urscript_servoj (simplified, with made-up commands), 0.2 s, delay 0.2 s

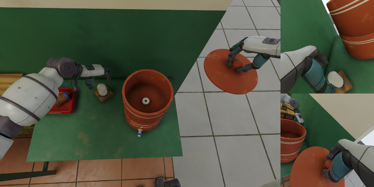R joints 58 106 -37 134 88 -41 16, 511 -392 428, 5 2 -100, 91 41 6, 18, tips 21 37 153, 29 77 154, 6 75 154. L joints 83 47 -75 90 92 -52 -38, 738 161 157, -1 0 -100, -34 94 0, 78, tips 21 -9 153, 30 -107 155, 6 -107 154. Torso joints 482. Camera 286 99 925, 39 -16 -91, -29 -95 4
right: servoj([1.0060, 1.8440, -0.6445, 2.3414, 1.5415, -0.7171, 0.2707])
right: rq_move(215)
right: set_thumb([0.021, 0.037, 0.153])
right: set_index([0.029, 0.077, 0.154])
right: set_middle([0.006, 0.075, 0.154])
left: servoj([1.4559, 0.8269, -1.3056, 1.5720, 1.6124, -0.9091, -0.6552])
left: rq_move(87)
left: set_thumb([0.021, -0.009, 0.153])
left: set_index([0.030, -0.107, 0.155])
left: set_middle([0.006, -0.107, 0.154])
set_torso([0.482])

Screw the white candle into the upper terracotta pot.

right: servoj([1.0078, 1.8451, -0.6400, 2.3428, 1.5452, -0.7211, 0.2713])
right: rq_move(247)
right: set_thumb([0.023, 0.052, 0.148])
right: set_index([0.030, 0.067, 0.151])
right: set_middle([0.007, 0.072, 0.153])
left: servoj([1.4470, 0.8229, -1.3048, 1.5632, 1.6106, -0.9014, -0.6605])
left: rq_move(89)
left: set_thumb([0.021, -0.010, 0.153])
left: set_index([0.030, -0.106, 0.155])
left: set_middle([0.006, -0.106, 0.154])
